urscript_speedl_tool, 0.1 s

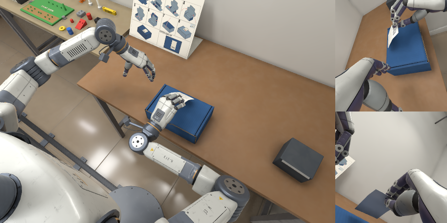R 4 631 423, 58 44 68, 25 -89 37, 0, tips 15 41 124, 21 52 125, 4 52 125, -12 49 121, -28 50 109. L -155 638 548, -10 99 -2, -99 -10 14, 96, tips 15 12 123, 21 -106 124, 4 -106 126, -12 -107 122, -28 -103 103. Base. Camera 1588, -4 86 50, 100 5 0

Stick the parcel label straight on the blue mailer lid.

speedl(in_tool([-0.006, -0.018, 0.025, 0.01, 0.16, 0.12]), a=5) # right
rq_move(255) # right
set_thumb([0.000, 0.000, 0.000]) # right
set_index([0.000, 0.000, 0.000]) # right
set_middle([0.000, 0.000, 0.000]) # right
set_ring([0.000, 0.000, 0.000]) # right
set_little([0.000, 0.000, 0.000]) # right
speedl(in_tool([0.047, -0.161, 0.003, 0.00, 0.00, 0.00]), a=5) # left
rq_move(0) # left
set_thumb([0.000, 0.000, 0.000]) # left
set_index([0.000, 0.000, 0.000]) # left
set_middle([0.000, 0.000, 0.000]) # left
set_ring([0.000, 0.000, 0.000]) # left
set_little([0.000, 0.000, 0.000]) # left
set_base([0.000, 0.000, 0.00])
